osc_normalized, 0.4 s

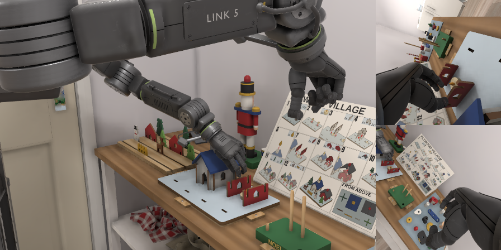R 501 -401 1117, 0 0 -100, 83 56 0, 24, tips 13 14 91, 14 65 91, 5 36 62, -9 34 55, -18 33 50. L 540 61 845, 43 10 -90, -34 94 -6, 20, tips 12 -23 104, 19 -55 105, 5 -55 105, -8 -34 55, -18 -33 47. Base. Camera 203 -954 1280, 19 94 -27, 98 -21 -4

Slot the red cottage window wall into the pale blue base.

[0.000, 0.000, 0.000, 0.000, 0.000, 0.000, 0.39, 0.000, 0.000, 0.000, 0.000, 0.000, 0.000, 0.000, 0.000, 0.000, 0.000, 0.000, 0.000, 0.000, 0.000, 0.000, -0.184, 0.168, 0.323, -0.062, 0.029, 0.214, 0.51, 0.000, 0.000, 0.000, 0.000, 0.000, 0.000, 0.000, 0.000, 0.000, 0.000, 0.000, 0.000, -0.004, 0.001, 0.007, 0.000, 0.000, 0.000]
